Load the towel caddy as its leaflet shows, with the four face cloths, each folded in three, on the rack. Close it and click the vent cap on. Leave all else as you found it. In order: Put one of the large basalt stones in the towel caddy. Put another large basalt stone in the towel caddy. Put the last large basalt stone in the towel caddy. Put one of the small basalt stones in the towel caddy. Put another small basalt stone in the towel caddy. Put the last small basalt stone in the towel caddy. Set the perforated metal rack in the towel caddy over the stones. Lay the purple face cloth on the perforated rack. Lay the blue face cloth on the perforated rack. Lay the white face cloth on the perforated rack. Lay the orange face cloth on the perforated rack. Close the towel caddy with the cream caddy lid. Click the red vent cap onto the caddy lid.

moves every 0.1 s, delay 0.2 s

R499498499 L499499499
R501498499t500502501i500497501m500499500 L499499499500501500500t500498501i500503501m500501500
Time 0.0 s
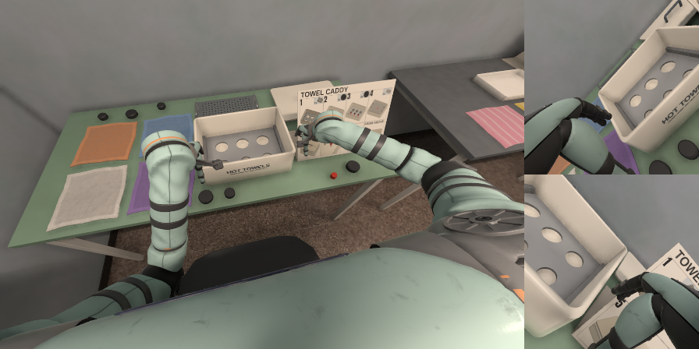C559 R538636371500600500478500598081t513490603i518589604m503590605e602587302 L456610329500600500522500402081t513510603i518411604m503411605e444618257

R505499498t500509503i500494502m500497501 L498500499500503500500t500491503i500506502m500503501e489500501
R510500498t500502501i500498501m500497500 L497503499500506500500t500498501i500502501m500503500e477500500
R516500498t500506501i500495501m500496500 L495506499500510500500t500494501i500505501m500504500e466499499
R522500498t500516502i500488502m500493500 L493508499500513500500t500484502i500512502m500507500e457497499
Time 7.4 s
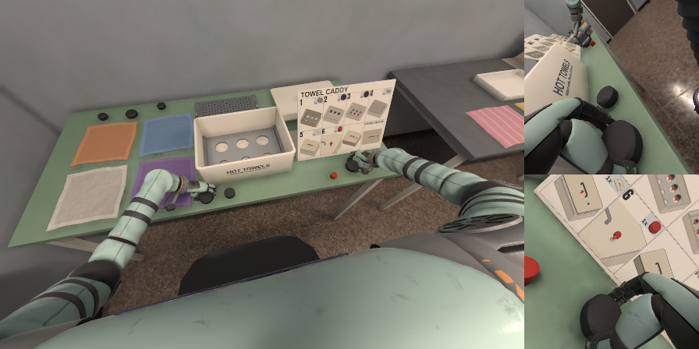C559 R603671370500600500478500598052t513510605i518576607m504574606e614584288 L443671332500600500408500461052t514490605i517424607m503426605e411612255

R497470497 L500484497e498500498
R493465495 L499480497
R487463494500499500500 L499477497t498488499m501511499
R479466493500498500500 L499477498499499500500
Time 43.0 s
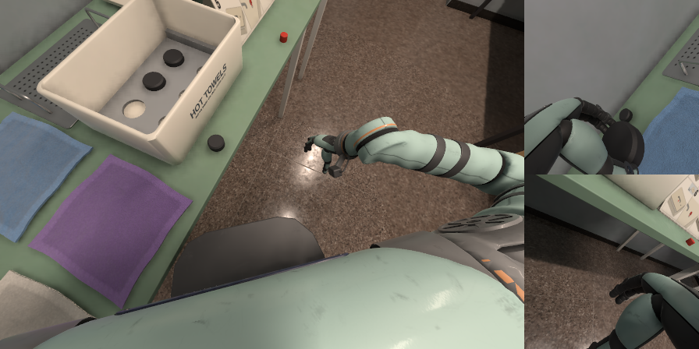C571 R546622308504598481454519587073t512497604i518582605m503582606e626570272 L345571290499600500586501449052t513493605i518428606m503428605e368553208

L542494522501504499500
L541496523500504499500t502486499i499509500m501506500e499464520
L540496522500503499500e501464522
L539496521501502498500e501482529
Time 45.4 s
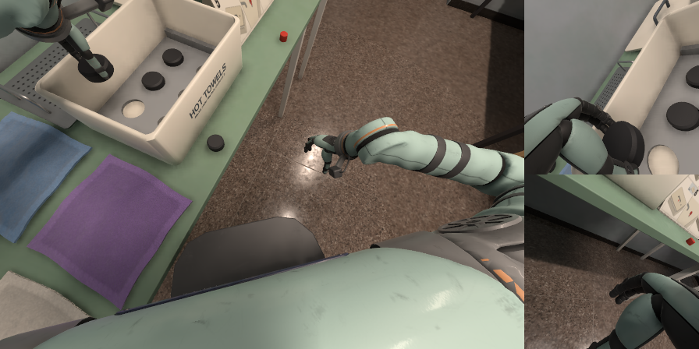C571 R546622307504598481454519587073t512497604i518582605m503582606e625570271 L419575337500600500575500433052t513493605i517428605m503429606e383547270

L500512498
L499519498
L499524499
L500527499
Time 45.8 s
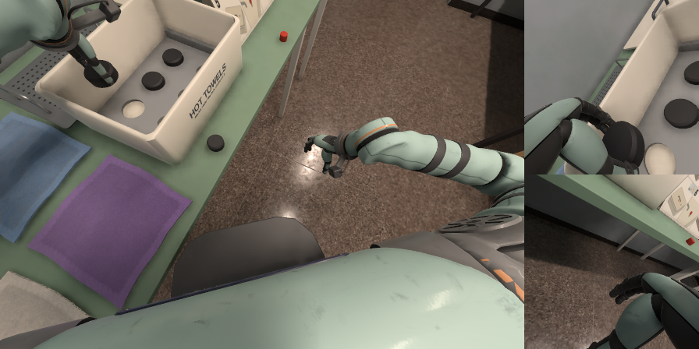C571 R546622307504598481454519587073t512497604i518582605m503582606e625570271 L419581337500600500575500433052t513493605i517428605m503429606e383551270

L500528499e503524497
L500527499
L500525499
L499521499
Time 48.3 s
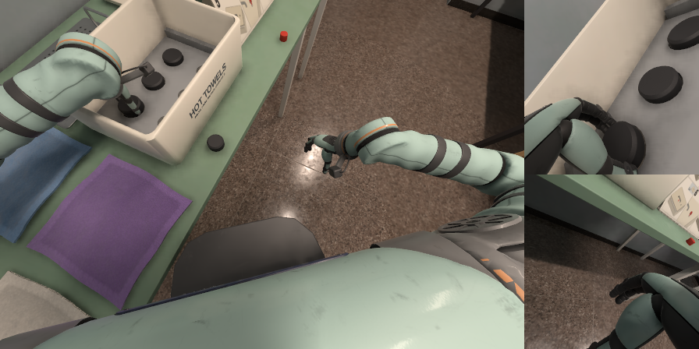C571 R546622307504598481454519587073t512497604i518582605m503582606e625570271 L419605337501600500575500434052t512493605i519428606m504429606e385566266

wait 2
Lt501493500i499504500m500503500
Lt499500500i500501500m501500500
Lt500501500i500499500m500499500
Lt500501500i500498500m500498500
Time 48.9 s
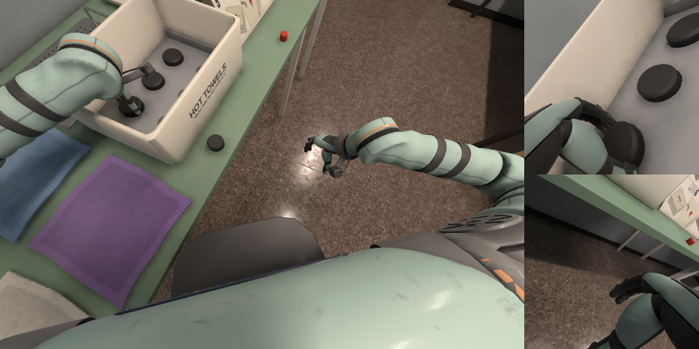C571 R546622307504598481454519587073t512497604i518582605m503582606e625570271 L419605337501600499575499434052t513493605i518428606m504428606e385566266

Lt500502500i500498500m500498500
L500499499t500503500i500497500m500497500
Lt500507500i500493500m500492500
Li500494500
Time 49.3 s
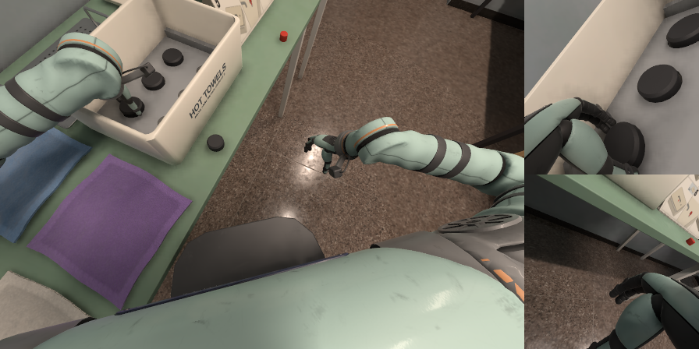C571 R546622307504598481454519587073t512497604i518582605m503582606e625570271 L419605337501600499575499434058t512496605i518425606m504426606e385566267

hold
Li499499500m500499499
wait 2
L500493498t500499500
L500487498t501494501i500503500m500502500
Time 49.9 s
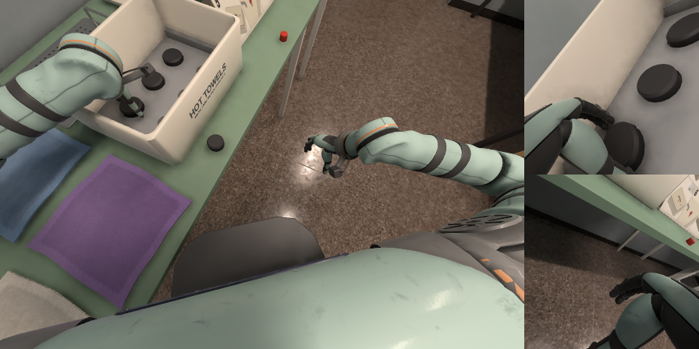C571 R546622307504598481454519587073t512497604i518582605m503582606e625570271 L419605337501600499575499434070t512502605i518419606m504420605e385566267

L500477499t501500500i500499500m500501500
L500468499t500495500i500502500m500503500
L500460499t500501499i500500499m499500500
L500455499t500498500i500502500m500502500
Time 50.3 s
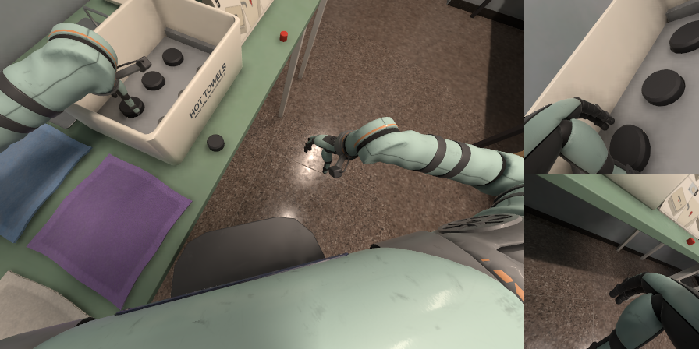C571 R546622307504598481454519587073t512497604i518582605m503582606e625570271 L419598337501600499575499434067t513500605i518420606m504421605e384561268

L500453498t500502500i500499500m500499500
L496454497t500502500
L485462493500498500500e493479494
L473471488500497500500
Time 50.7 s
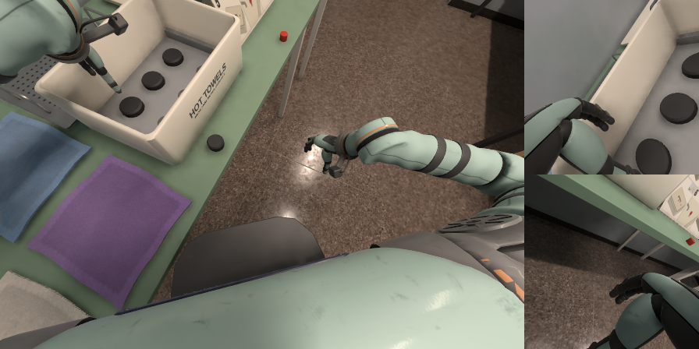C571 R546622307504598481454519587073t512497604i518582605m503582606e625570271 L419579336501600500575499434065t513499605i518421606m504422605e383547269

L464484484500497500500i500501500
L460494481500496500500
L459498481500495500500e484502469
L458498482500496501500e486503469
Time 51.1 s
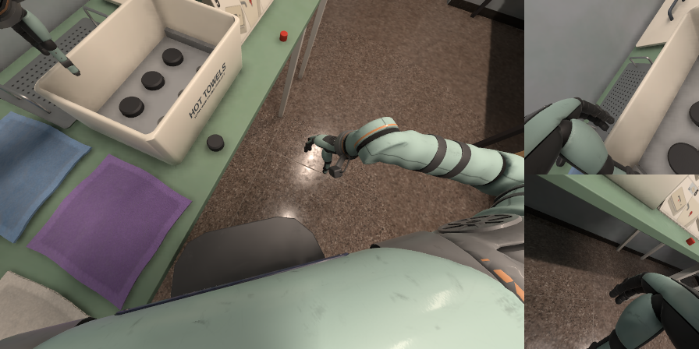C571 R546622307504598481454519587073t512497604i518582605m503582606e625570271 L406569331501600500578499437067t513500605i518421606m504421605e375542259

L458499481500496501500e487500468
L459499481500495500500e489498469
L459498482500495500500
L459498481500496501500
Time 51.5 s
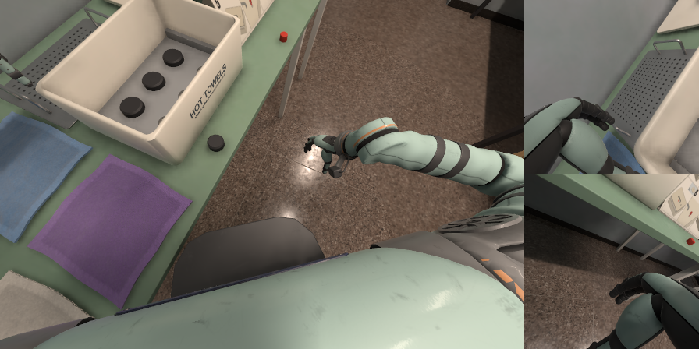C571 R546622307504598481454519587073t512497604i518582605m503582606e625570271 L387569323501600500582499443067t513500605i518421606m504421605e370542244

L459499481500496501500
L458499482500496501500
L458500483500495500500
L458503485500495500500
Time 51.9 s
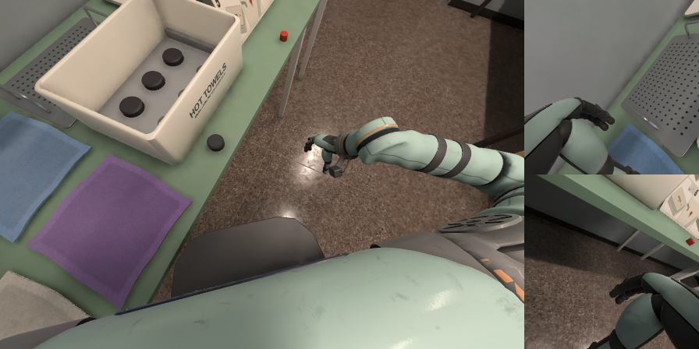C571 R546622307504598481454519587073t512497604i518582605m503582606e626570271 L368569316500600500585500448067t513500605i518421606m504421605e367537230

L458507489500495501500
L458510492500495501500e499506495
L458513494500494501500e498512500
L459514496501494501500e499516504
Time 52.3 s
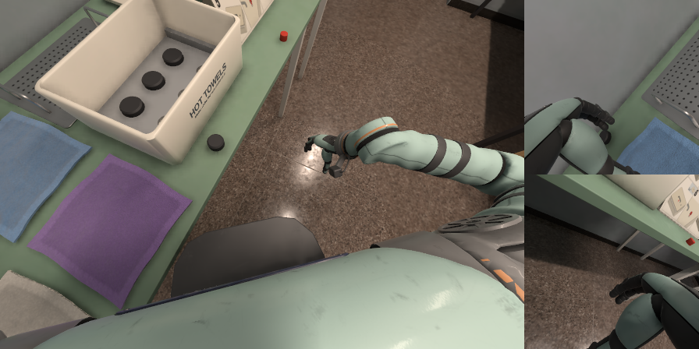C571 R546622307504598481454519587073t512497604i518582605m503582606e625570272 L349571310500600500589500455067t513500605i518421606m504421605e367535224

L459515497501494500500
L459515496500494500500
L460515496500494501500
L460515497500495501500
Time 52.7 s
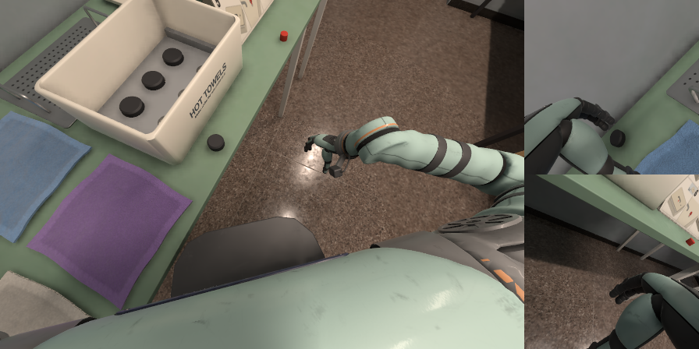C571 R546622307504598481454519587073t512497604i518582605m503582606e626570271 L330578309501600500593499463067t513500605i518421606m504421605e367542227

L460516497500495501500
L463518498500495501500
L471521498500496501500
L481524497
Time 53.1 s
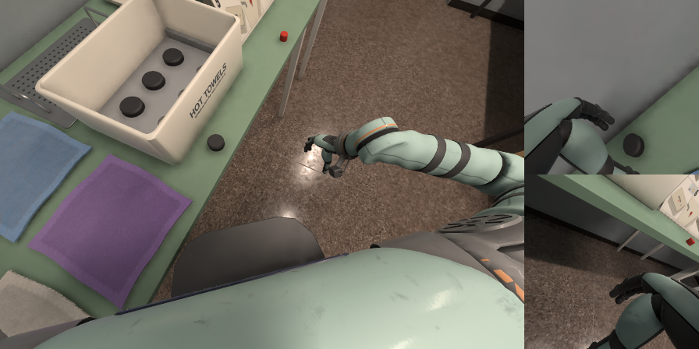C571 R546622307504598481454519587073t512497604i518582605m503582606e626570271 L311586307501600500596499470067t513500605i518421606m504421605e368549235

L490519498
L496511499
L500504499
hold
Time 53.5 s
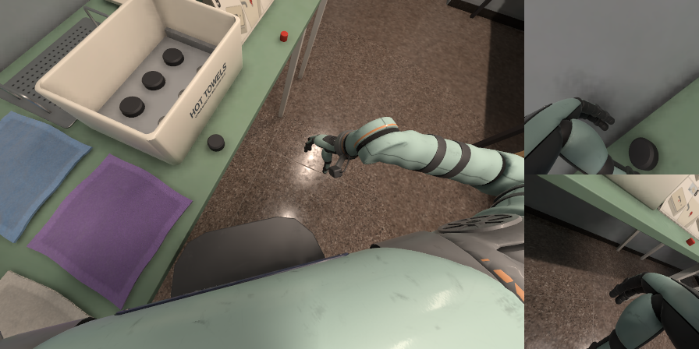C571 R546622307504598481454519587073t512497604i518582605m503582606e626570271 L303595306500600500596500473067t513500605i518421606m504421605e369553239

hold
hold
hold
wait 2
L502498500
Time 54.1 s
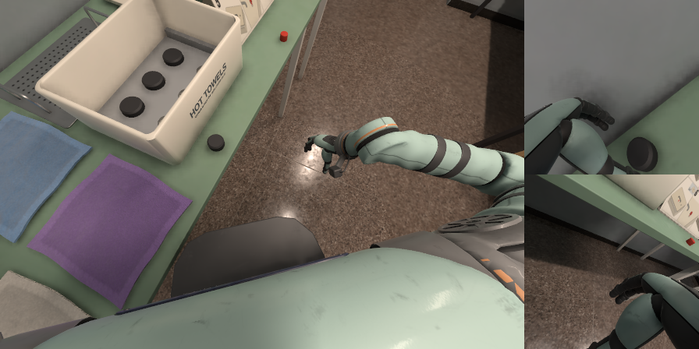C571 R546622307504598481454519587073t512497604i518582605m503582606e626570271 L303596306500600500596500473067t513500605i518421606m504421605e369554239

hold
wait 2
L501501499
L501505499
L501511499
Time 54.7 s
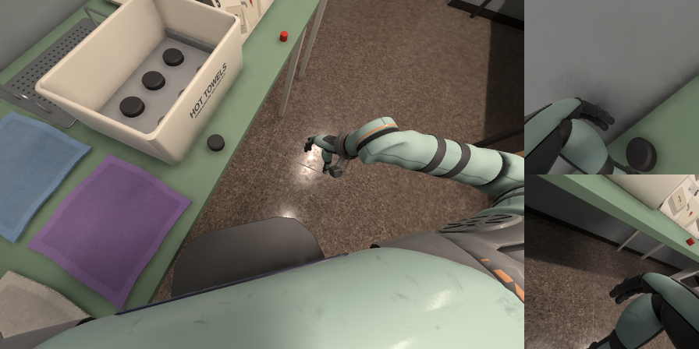C571 R546622307504598481454519587073t512497604i518582605m503582606e626570271 L303597306500600500596500473067t513500605i518421606m504421605e369554239

L501516498
L501519498
L501518499
L501513499
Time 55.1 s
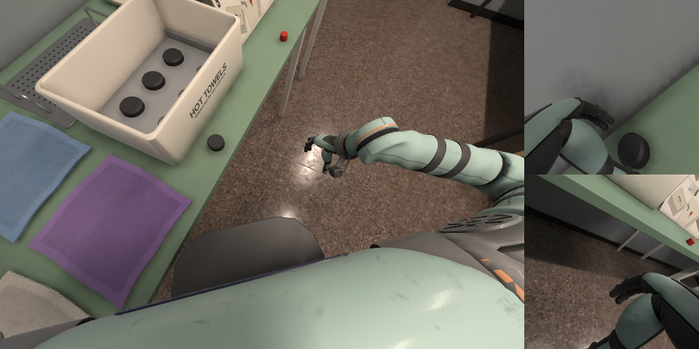C571 R546622307504598481454519587073t512497604i518582605m503582606e626570271 L303604306500600500596500473067t513500605i518421606m504421605e370557239

L501507499
L501502499
hold
hold
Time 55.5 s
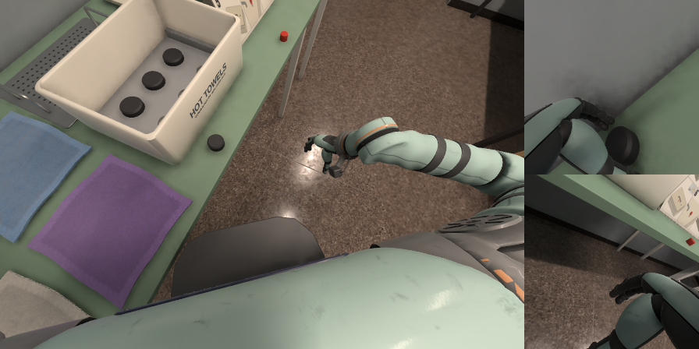C571 R546622307504598481454519587073t512497604i518582605m503582606e626570271 L303609306500600500596500473067t513500605i518421606m504421605e370559240

Lt500498500i500502500m500503500
Lt500496500i500504500m500505500
Lm500505500
Lt500496500i500504500m500505500
Lt500496500i500504500m500505500
Lt500496500i500504500m500505500
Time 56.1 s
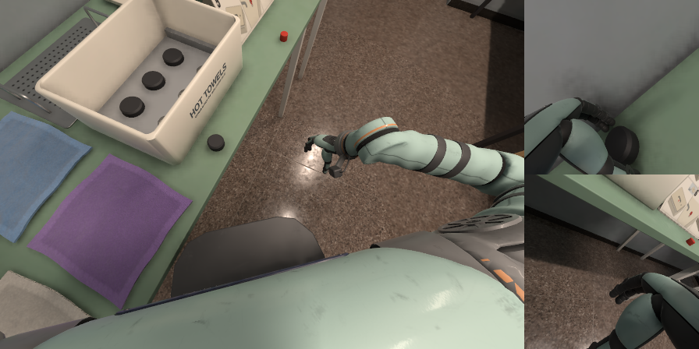C571 R546622307504598481454519587073t512497604i518582605m503582606e626570271 L303609306500600500596500473059t513497605i517425606m504425605e370559240

Lt500496500i500504500m500505500
Lt500496500i500504500m500505500
Lt500496500i500504500m500505500
Lt500496500i500505500m500505500
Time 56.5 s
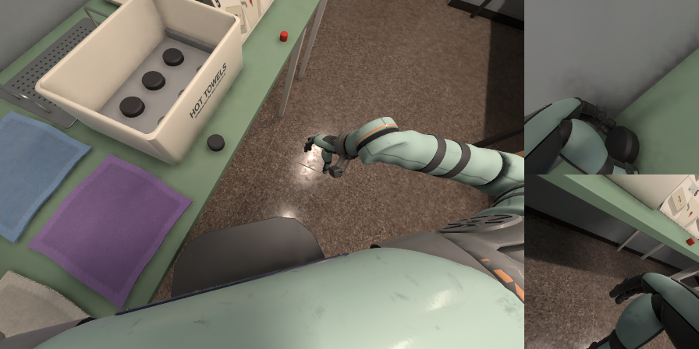C571 R546622307504598481454519587073t512497604i518582605m503582606e626570271 L303609306500600500596500473050t513493605i517429606m504431605e370559240

Lt500496500i500505500m500505500
Lt500496500i500505500m500505500
Lt500501500i500506500m499500500
Lt500499500i500501500m500501500
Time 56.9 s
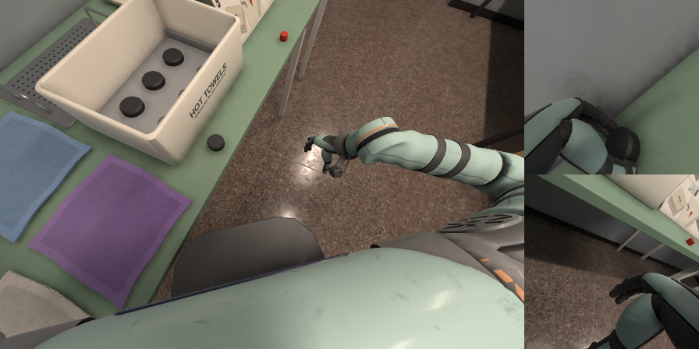C571 R546622307504598481454519587073t512497604i518582605m503582606e626570271 L303609306500600500596500473041t513489605i517435606m504436605e370559240

Lt500493499i500503499m500502499
Lt501487499i500505499m500504499
Lt501489499m500503499
Lt501489499i500507499m500504499
Lm500505499
hold
Lt500489498
L501497499t500488498i500508499
L502493499
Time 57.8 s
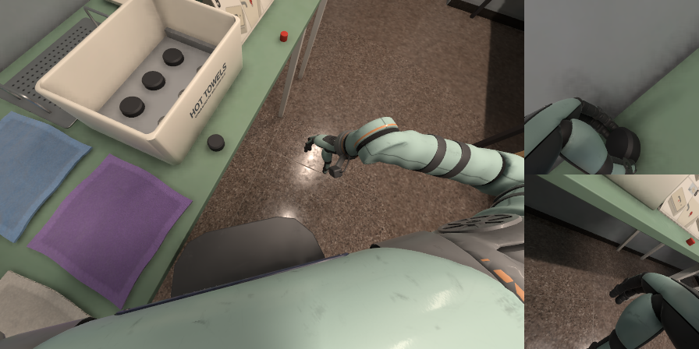C571 R546622307504598481454519587073t512497604i518582605m503582606e626570271 L303609306500600500596500473038t513488605i518437605m503438605e370559240

L504487498
L506477497
L508467496t501487498
L514462498500502500500t501486498i499509498m501505499
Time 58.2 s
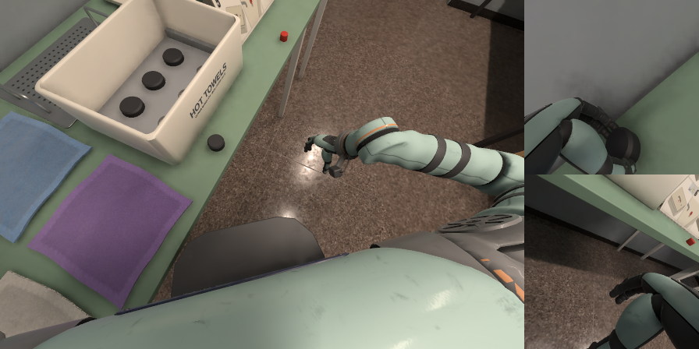C571 R546622307504598481454519587073t512497604i518582605m503582606e626570271 L304604306500600500596500473038t513488604i518437606m503438605e370557237

L521462501500506500500
L529467506500511500500
L536474509500514499500e498483485
L539478510500515499500
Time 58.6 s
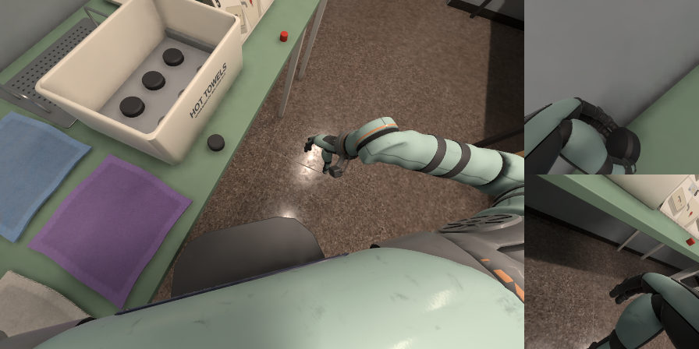C571 R546622307504598481454519587073t512497604i518582605m503582606e626570271 L313589307499600500593501464038t513488604i518437605m504438605e367549231

L539479511500516499500
L539480511500516499500
L539480512500516500500
L539480512501517500500
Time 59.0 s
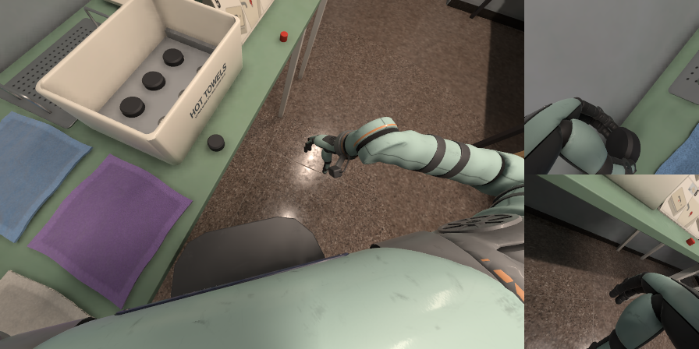C571 R546622307504598481454519587073t512497604i518582605m503582606e626570272 L330581312500600500582500443038t513488604i518437605m504438605e367543226

L540480511501517499500
L540480511500516499500
L540481512500516499500
L540484514500517499500
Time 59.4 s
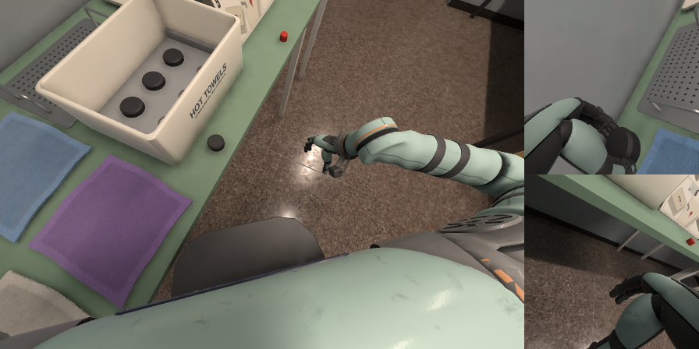C571 R546622308504598481454519587073t512497604i518582605m503582606e626570272 L347573317499600500566501425038t513488604i518437605m504438605e367540226

L541487515500516499500
L541490516500515500500
L541494517500515500500
L541496518501515499500
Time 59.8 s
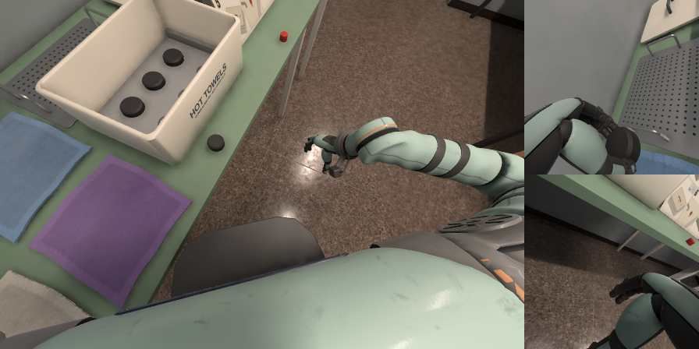C571 R546622307504598481454519587073t512497604i518582605m503582606e625570271 L365568324499600500546500411038t513488604i518437605m504438605e367542231

L541497518501515499500
L541498518500514500500
L541498518500514500500
L540497518500514499500
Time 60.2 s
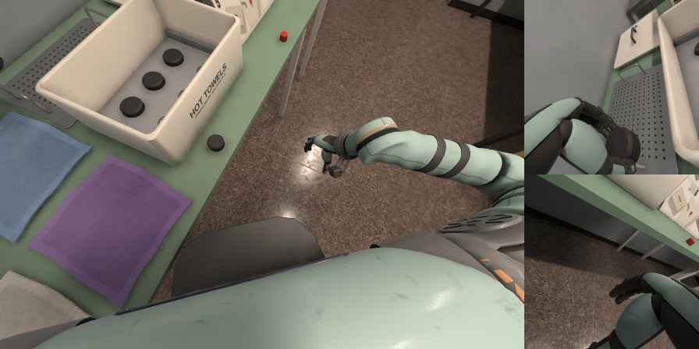C571 R546622307504598481454519587073t512497604i518582605m503582606e626570271 L383567333499600500524500403038t513488604i518437605m504438605e369547242

L540497518500514499500
L541497518501515500500e514513531
L541497518501515500500t502485498
L540498518500514499500
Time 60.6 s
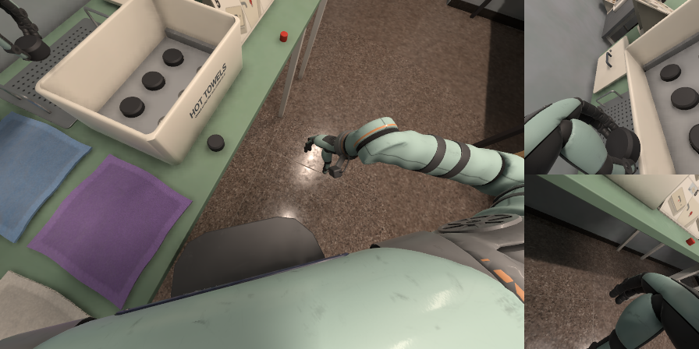C571 R546622307504598481454519587073t512497604i518582605m503582606e625570271 L401567341499600500502500400038t513488604i518437605m504438605e374551255

L540497518500514499500
L540497518501514500500
L540498517501514500500
L540499518500514500500
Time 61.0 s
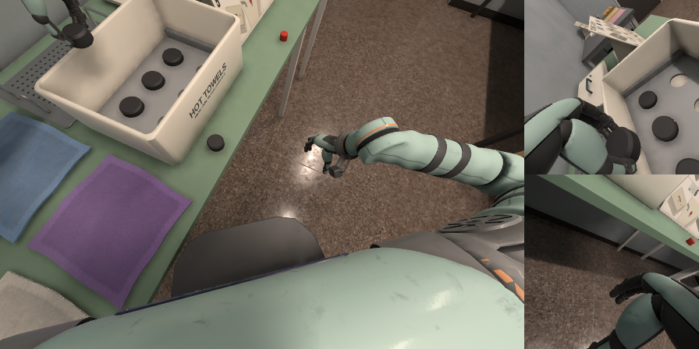C571 R546622307504598481454519587073t512497604i518582605m503582606e625570271 L419566350500600500480500402038t514488605i518437605m504438605e382553268

L540499518500513500500
L539500519501513500500
L539502519501513499500
L539503519501512499500
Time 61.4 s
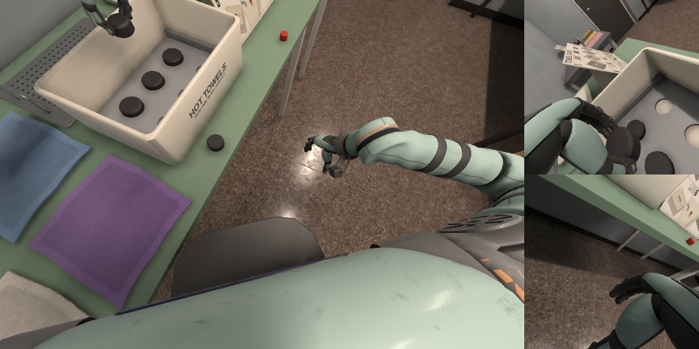C571 R546622307504598481454519587073t512497604i518582605m503582606e625570271 L437567358499600500460499408038t514488605i518437605m504438605e394553280

L538503519501511500500
L537505519501511500500
L535508518501511500500
L525517513500507500500
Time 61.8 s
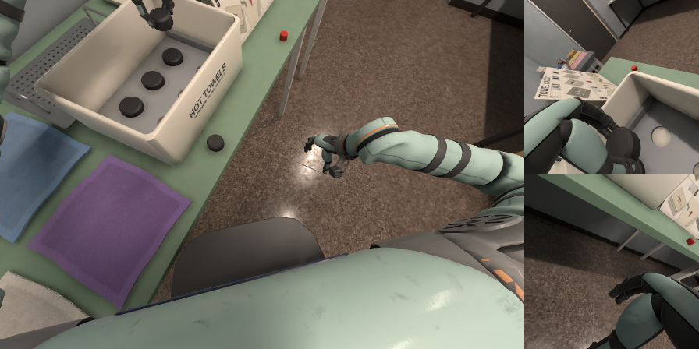C571 R546622307504598481454519587073t512497604i518582605m503582606e625570271 L454569367500600500444500417038t514488605i518437605m504438605e408553290

L513524507500503499500
L504520502501501499500
L500512500
L500505499
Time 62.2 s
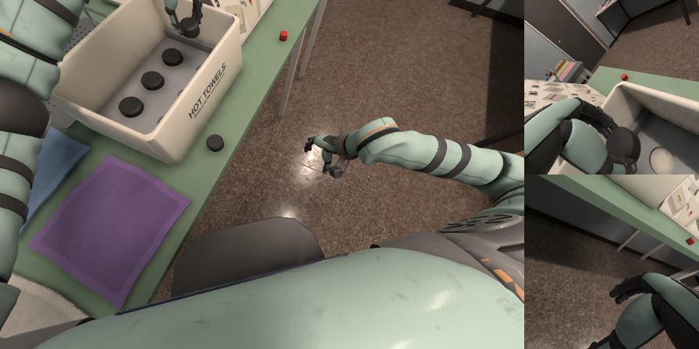C571 R546622307504598481454519587073t512497604i518582605m503582606e625570271 L462578372500600500438500422038t514488605i518437605m504438605e415557292

hold
hold
hold
Lt500486498
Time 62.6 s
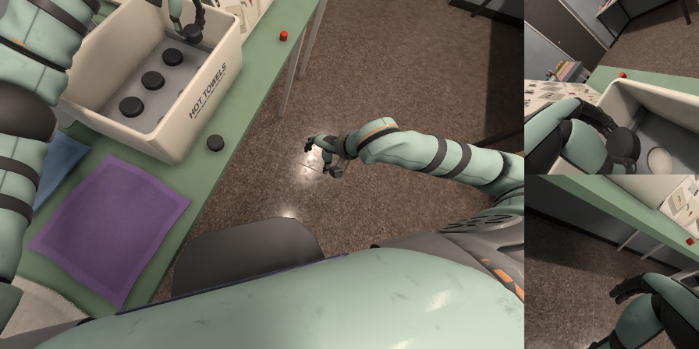C571 R546622307504598481454519587073t512497604i518582605m503582606e625570271 L463580372500600500438500422038t514488605i518437605m504438605e416558292

hold
L498498498
L497498498
hold
L499498498
L499498498
hold
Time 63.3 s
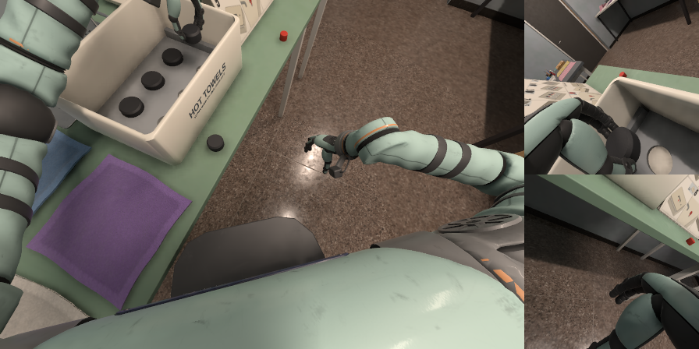C571 R546622307504598481454519587073t512497604i518582605m503582606e625570271 L462580372500600500438500422038t513488605i518437605m504438605e415558292

hold
Le496489500
Le490478500
Le490474500
L499498498500500500500e492474500
Le495474500
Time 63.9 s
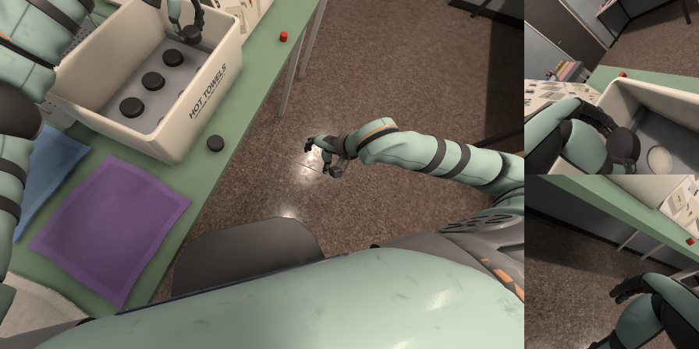C571 R546622307504598481454519587073t512497604i518582605m503582606e625570271 L462580372500600500438500422038t513488605i518437605m504438605e411551292

Le497474500
Le499477500
hold
hold
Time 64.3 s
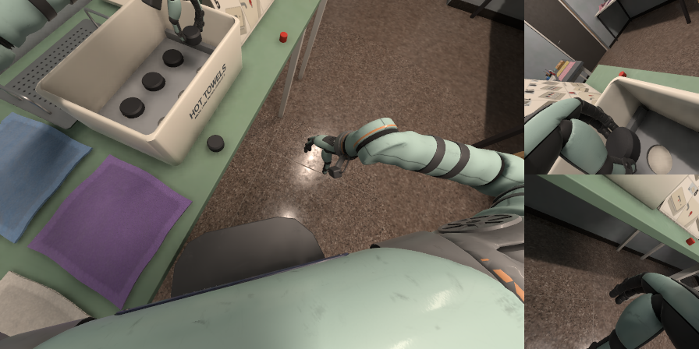C571 R546622307504598481454519587073t512497604i518582605m503582606e625570271 L462581372500600500438500422038t513488605i518437605m504438605e409539291

hold
L499501499
L500506498
L500513498
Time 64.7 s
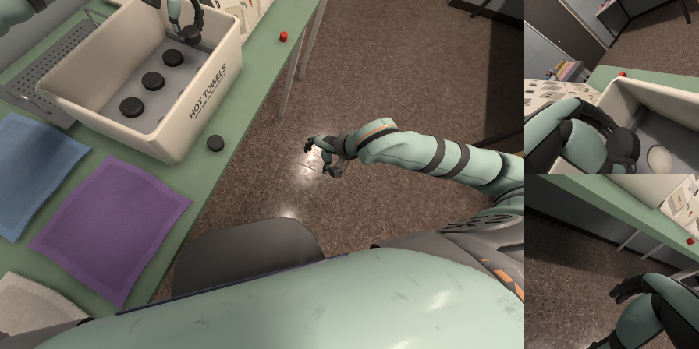C571 R546622307504598481454519587073t512497604i518582605m503582606e625570271 L462580372500600500438500422038t513488605i518437605m504438605e409539291

L500520499
L501526499
L501529499
L500527499
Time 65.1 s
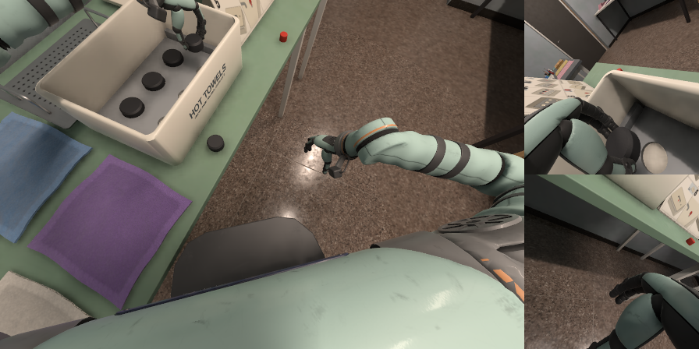C571 R546622307504598481454519587073t512497604i518582605m503582606e625570271 L462588372500600500438500422038t513488605i518437605m504438605e409544291

L500523498
L500515498500500500500
L500508498e504503502
L500503498
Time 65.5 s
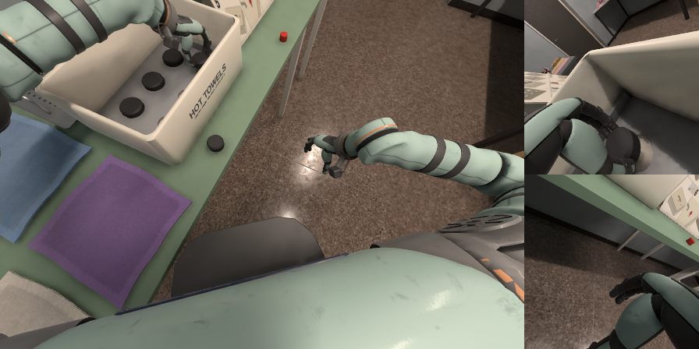C571 R546622307504598481454519587073t512497604i518582605m503582606e625570271 L462600372500600500438500422038t513488605i518437605m504438605e410550291

hold
hold
L499499499
L499501499
L500502499t499486498m500506498
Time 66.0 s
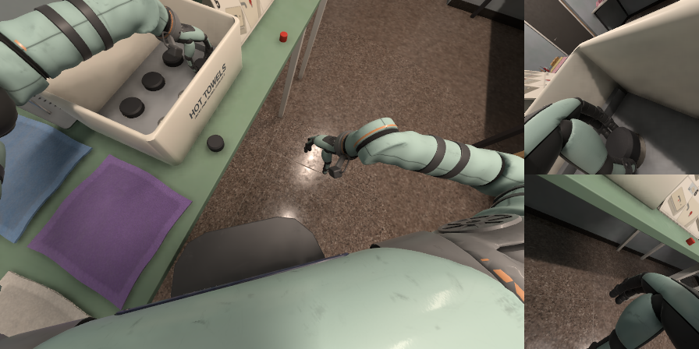C571 R546622307504598481454519587073t512497604i518582605m503582606e625570271 L462602372500600500438500422038t513488605i518437605m504438605e410550291

L500502499
L500503498
L500503498
L499502498
